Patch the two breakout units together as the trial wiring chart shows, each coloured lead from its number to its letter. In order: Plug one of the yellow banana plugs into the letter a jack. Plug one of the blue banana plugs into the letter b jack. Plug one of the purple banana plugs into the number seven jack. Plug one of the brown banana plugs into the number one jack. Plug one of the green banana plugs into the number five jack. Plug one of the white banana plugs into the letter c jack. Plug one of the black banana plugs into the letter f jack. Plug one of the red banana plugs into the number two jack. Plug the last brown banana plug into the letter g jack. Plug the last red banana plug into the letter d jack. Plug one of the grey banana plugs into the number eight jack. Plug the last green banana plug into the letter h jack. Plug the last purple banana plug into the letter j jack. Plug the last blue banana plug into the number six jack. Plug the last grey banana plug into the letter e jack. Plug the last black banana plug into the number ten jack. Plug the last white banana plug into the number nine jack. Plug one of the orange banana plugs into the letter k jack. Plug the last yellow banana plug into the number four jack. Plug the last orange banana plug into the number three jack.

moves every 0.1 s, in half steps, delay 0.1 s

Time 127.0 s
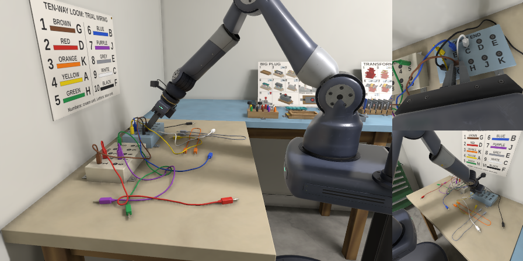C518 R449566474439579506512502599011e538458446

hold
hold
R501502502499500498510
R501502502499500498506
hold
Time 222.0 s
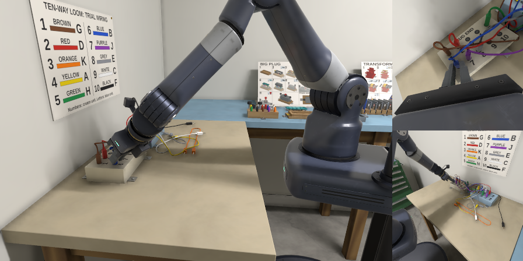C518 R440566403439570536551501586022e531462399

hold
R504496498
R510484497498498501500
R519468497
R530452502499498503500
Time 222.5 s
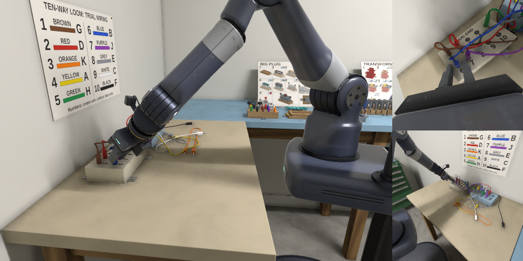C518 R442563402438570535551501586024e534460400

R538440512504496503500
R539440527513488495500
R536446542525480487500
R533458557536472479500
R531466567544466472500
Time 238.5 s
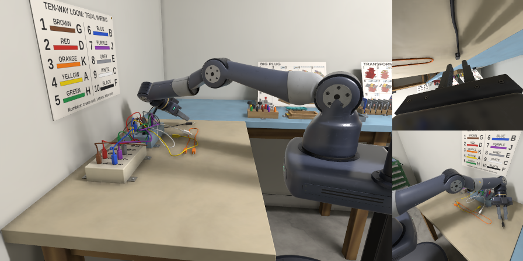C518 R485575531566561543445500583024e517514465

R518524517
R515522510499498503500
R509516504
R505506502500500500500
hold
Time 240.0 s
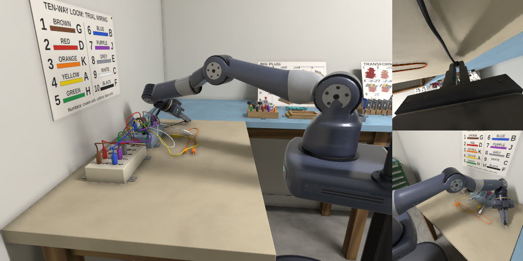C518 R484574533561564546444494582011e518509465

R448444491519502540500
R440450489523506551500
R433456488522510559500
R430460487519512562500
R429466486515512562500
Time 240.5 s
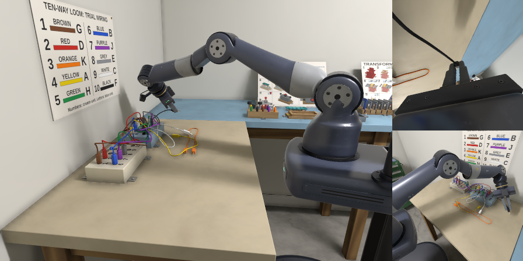C518 R467561531532576557462455581011e520491459

R427468482511514564500
R428470479507516564500
R427472478504518563500
R430472474500518564500
R433474468495518564500
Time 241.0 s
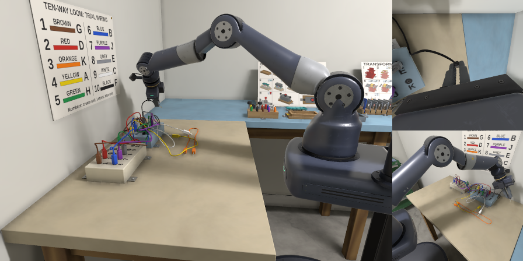C518 R447553525494579561508440580011e523480454

R435472460491518564500
R437472450485518562500
R445472443480518560500
R453470437475518559500
R462472432471518556500
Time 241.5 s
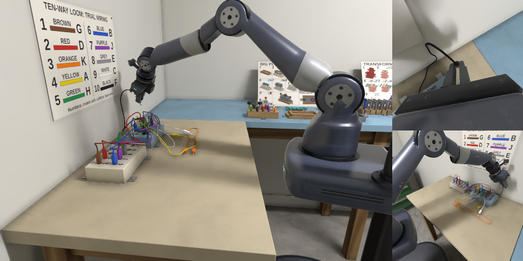C518 R430546511459574553550469581011e527471449

R468472422469516553500
R477472406472510542500
R488472391478500527500
R503476383487490509500
R518480380493484499500
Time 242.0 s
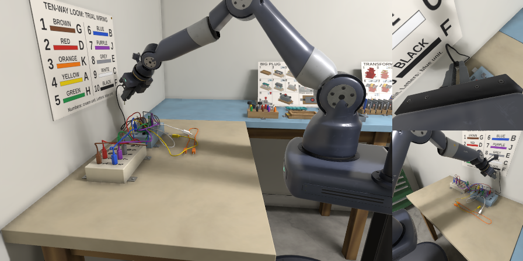C518 R425539484439568540558505581011e533460439

R532486381496482493500
R542494383497482490500
R553502390499484489500
R557506402499484489500
R557508415499486489500
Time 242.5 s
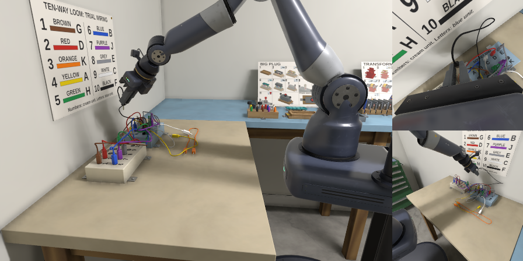C518 R436538454439573529545503589011e543449427

R553510429499488489500
R546510442498490492500
R539508454498492492500
R531506465499492494500
R524504473500494496500
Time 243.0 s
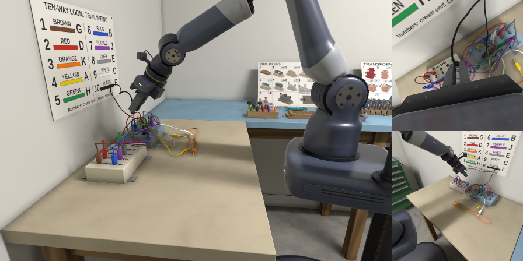C518 R447540439442578523537500593011e550445422

R515502485
hold
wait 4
R502500504
hold
hold
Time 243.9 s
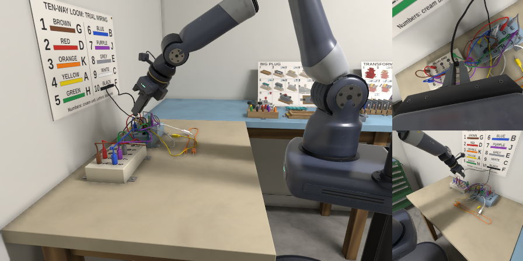C518 R448541437442579522536500593011e550444421

hold
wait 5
R508516498498500501500
R513538495497500504500
R512554496
R506562499
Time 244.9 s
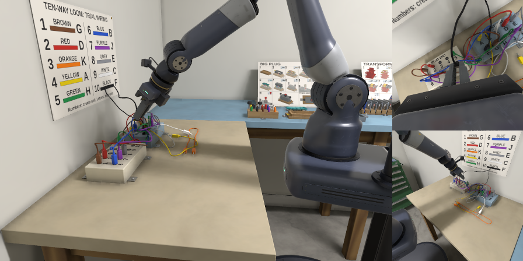C518 R450548436441578521536502593011e548446422

R503560501
R502552499
R498540501
R492524502
R486512503
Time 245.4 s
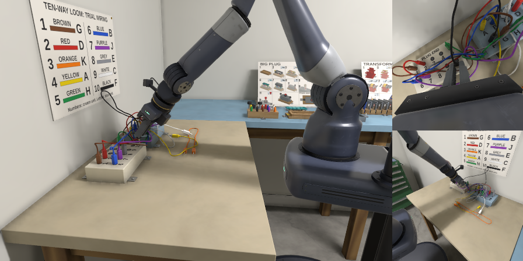C518 R449561436441578521536502593011e540452422

R481504503
R480500504
R480498504
R488498502
hold
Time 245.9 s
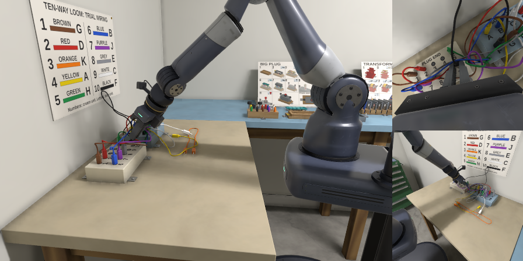C518 R444562437441578521536502593011e536454422

hold
hold
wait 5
R502498504502500504500
R502500504503500505500
R501504502502500504500
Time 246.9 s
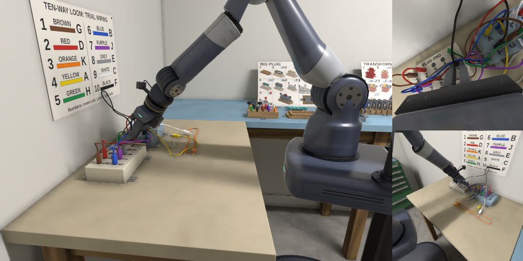C518 R444562437440577522536501593011e536454422

R502508499
R502512499
R503516501
R501516502
hold
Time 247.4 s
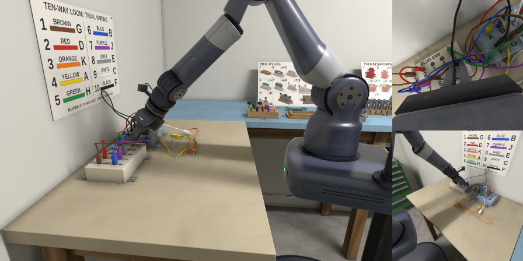C518 R444564437439576522535501594011e535455422

R499504503
hold
hold
R499512503
R499520503
R499526503
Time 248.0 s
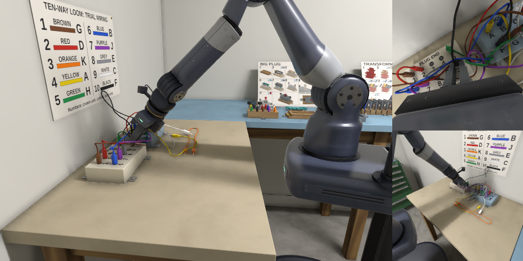C518 R444565437439576522536501593011e534456422

R499532503
R499534503
hold
R499518503
R499508503
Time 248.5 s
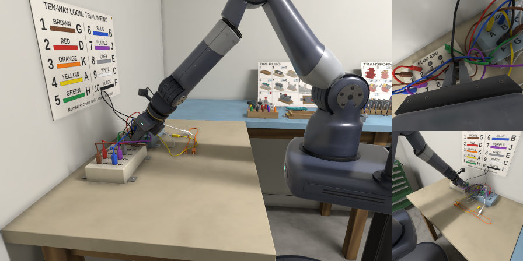C518 R444567437438576522535501593011e533457422

R499504503
R499500503
R499498503
hold
hold
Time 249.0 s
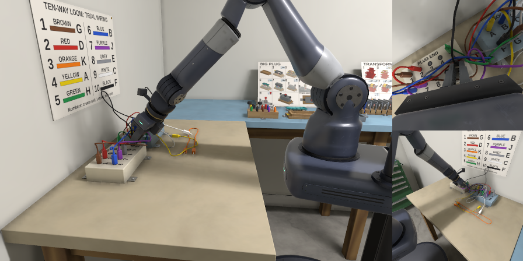C518 R444567437440577522535501593011e534457422

R501498502501500502513
hold
hold
hold
R503496501
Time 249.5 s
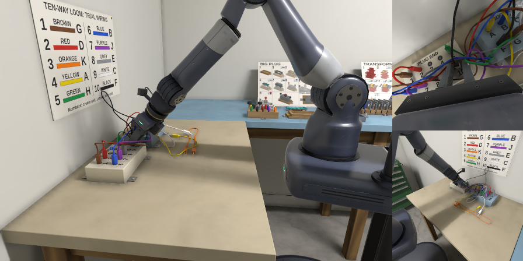C518 R444567437439576522536501593024e534457422

R509484500
R518470500501500502500
R530452502500500504500
R539438509504500503500
R547432525515500494500
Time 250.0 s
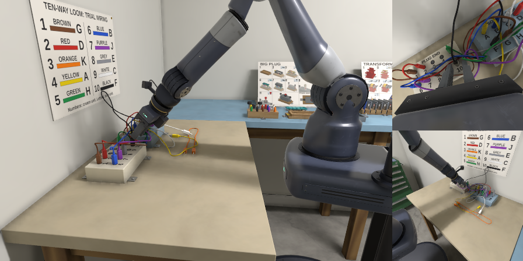C518 R448559437438575523535501594024e539452422

R552436543527502483500
R556446568537504467500
R558458587538504453500
R558476601527504440500
R556490606514506433500
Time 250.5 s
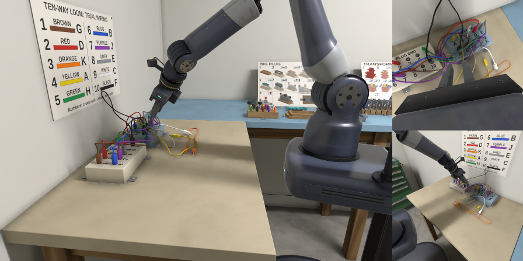C518 R464544456465582546530463588024e551444424

R554502607497504431500
R551508604480502433500
R547516602465498439500
R545524594456494446500
R539536577452490457500
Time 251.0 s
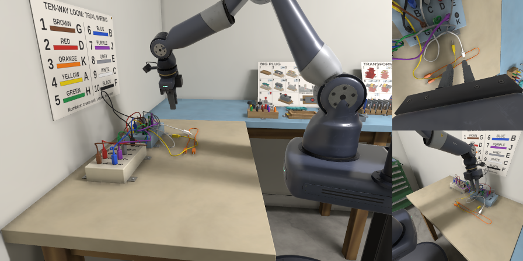C518 R477548484517595527507471596024e539455441

R529546559454490468500
R521554539464492479500
R513556525476496485500
R507546510488498490500
R505534504
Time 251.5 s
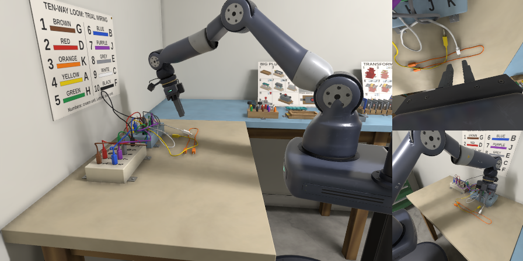C518 R482561494535594500499500600024e529472456

R503518501499500498500
hold
hold
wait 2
R502498499
R501498497
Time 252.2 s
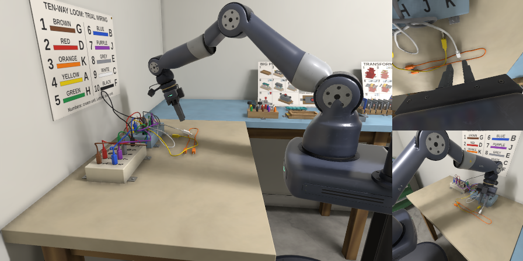C518 R482564494536593500499501600024e529474456

hold
hold
hold
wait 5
R508512502502502495500
R512526505501504488500
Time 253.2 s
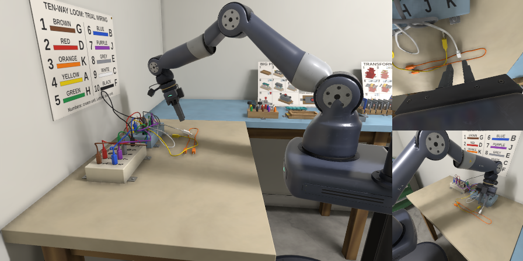C518 R482565494537593500499500600024e528475457

R514538506500506487500
R516542505500506487500
R515538503501504488500
R512534501502504490500
R507522501501502493500
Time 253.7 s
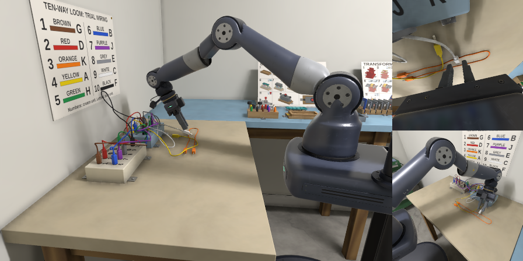C518 R485575495548588498504500600024e523484459

R504512500
R502506499
hold
hold
hold
R503498501500500500476
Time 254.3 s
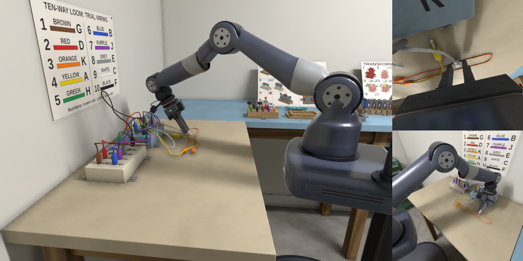C518 R486577495549587498504500600024e523486460

hold
hold
hold
hold
hold
R499490498501500502500
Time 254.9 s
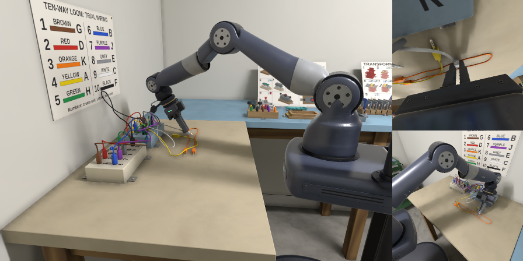C518 R486577495549587498504500600011e523486460

R498474496502500504500
R494456489506500508500
R491446478516500512500
R485442463526502520500
R480448449535506527500
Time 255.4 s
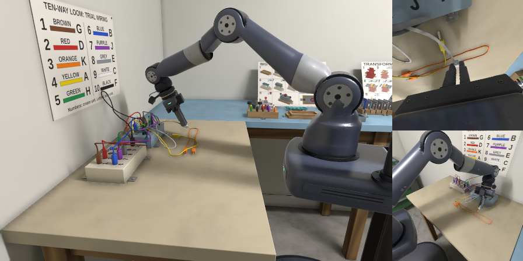C518 R483566490540591509505488599011e527473453

R474454434538508537500
R471458420539508547500
R473462415531508554500
R468466410523508560500
R465470412510508562500
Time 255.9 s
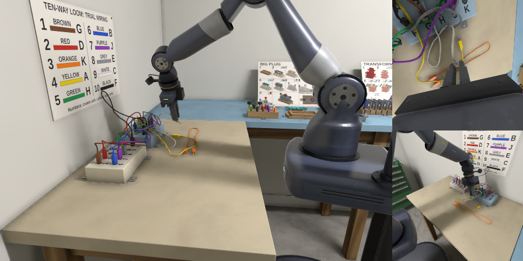C518 R476556472506594534522465591011e538455436

R462474411501508565500
R460476417491508564500
R457478419482506559500
R456480426481502549500
R456482430484496533500
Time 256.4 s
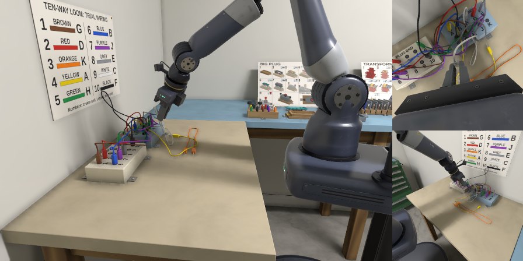C518 R463549447454583530543491590011e553443423

R460484437491492521500
R466486448495492512500
R473490458498492505500
R480492470499492503500
R488496482
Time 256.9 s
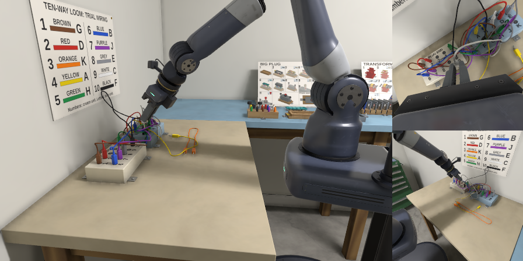C518 R454546433443579523537500593011e552444420

hold
R500498500501500502500
hold
hold
R503498501
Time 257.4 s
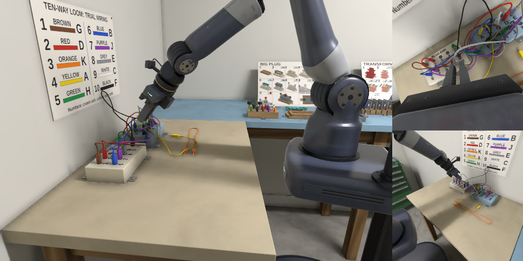C518 R453546432442578523536500593011e551444419

hold
hold
R502498504
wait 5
R503500501
hold
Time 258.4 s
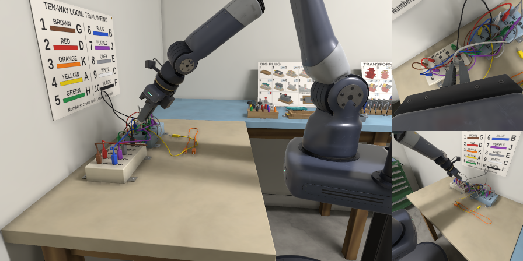C518 R454546432442578523536500593011e551444419

hold
hold
hold
R500500500
R492508489499500503500
R482516478
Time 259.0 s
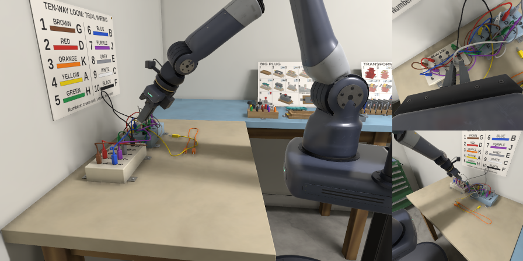C518 R453547431442578522536500593011e550444419

R477526478499500503500
R478534484
R483530493
R487522500
R492526502
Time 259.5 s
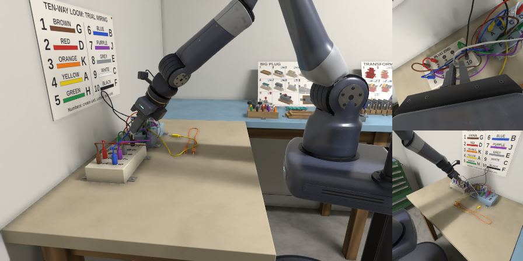C518 R447555428441578522536501593011e542449417

R496530502
R498530501
R496524502
R493514504
R490504503
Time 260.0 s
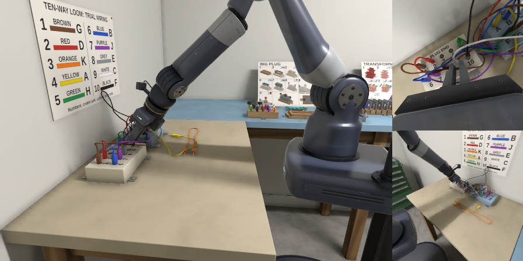C518 R445562428441578522536501593011e537453417

R490500503
R490498503
hold
R500498500
hold
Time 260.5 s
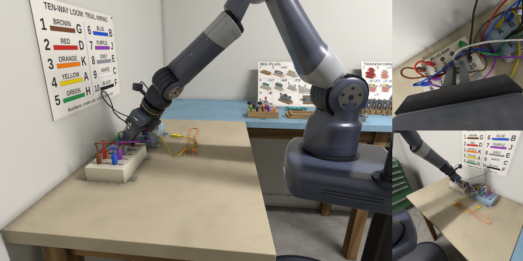C518 R443562429441578522536501593011e536454418

hold
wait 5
R501498502504500503500
R501500502505500504500
R503504501
R503508501501500502500
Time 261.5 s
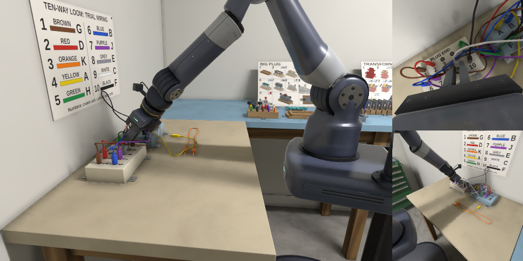C518 R443562428440576524536500593011e536455417

R501512502
R501516502
hold
R501518502
hold
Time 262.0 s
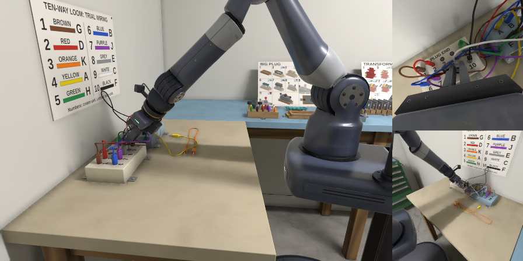C518 R443563428438575524536500593011e535455417

hold
R501504502499500498500
R501494502500500500500
R501490502499500498500
R503492501496500497500
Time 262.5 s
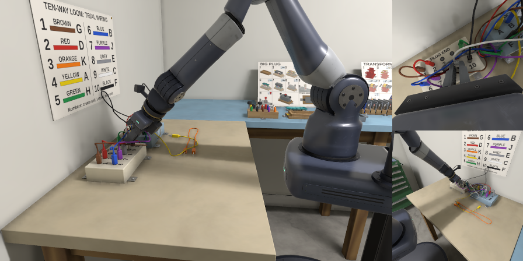C518 R443562428439575524536499593011e536455417

R502498499496500497500
R502500499
R503504501
R503508501
R503512501
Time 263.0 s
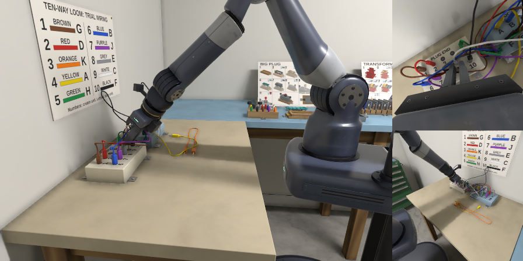C518 R443563428440576523536500593011e536455417

R503514501
R501510502
hold
hold
R501516502
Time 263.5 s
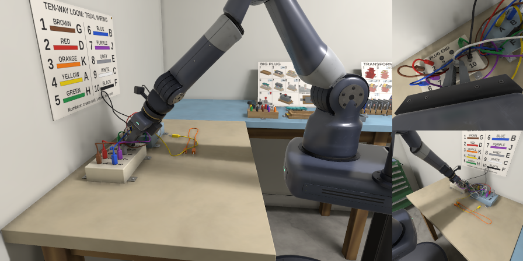C518 R443564428439576523536501593011e535455417

R501524502
R501530502
R501532502
R501534502
hold
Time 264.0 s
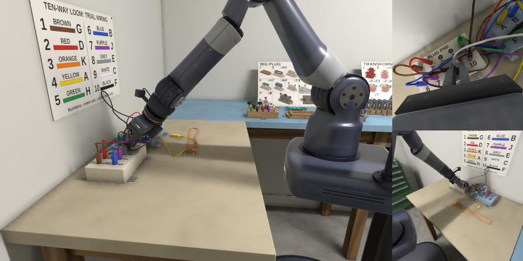C518 R443567428439575523536501593011e533457417

R501518502
R501510502
R501504502
R501500502
hold
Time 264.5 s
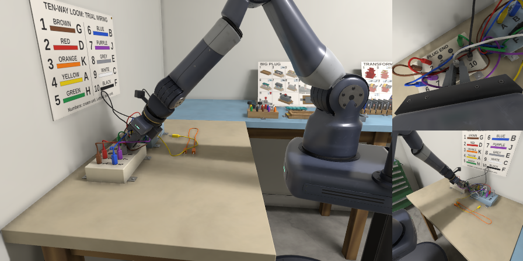C518 R443567428439576523536501593011e533457417

hold
R501500502500500500513
hold
hold
hold
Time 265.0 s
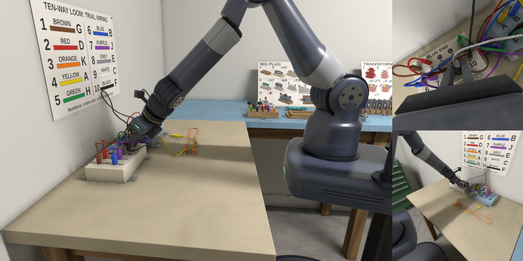C518 R443567428440576523536501593024e533457417

R504496498
R510484497
R519470497501498502500
R530452497500500504500
R544442502499504503500
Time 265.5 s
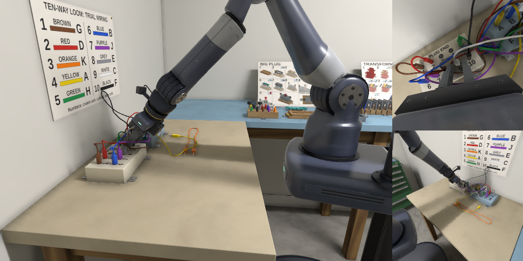C518 R446563428439576523536500593024e536455417

R555442514498516496500
R561450524495532491500
R566464535490546481500
R567478541482552471500
R564492543473552467500
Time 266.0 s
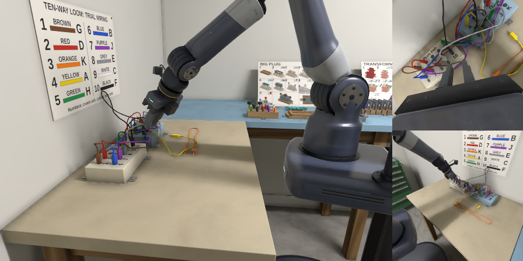C518 R463549434458584533563501578024e551444418

R562500544465550464500
R556506542459546465500
R552510538454542468500
R549514537448540471500
R544514536446536474500
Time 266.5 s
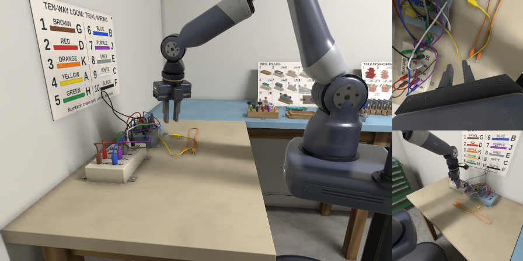C518 R477551445496600505590502544024e549446429

R540516533443534478500
R539520531441532482500
R536522529438528485500
R532524526435528489500
R528528523440528493500
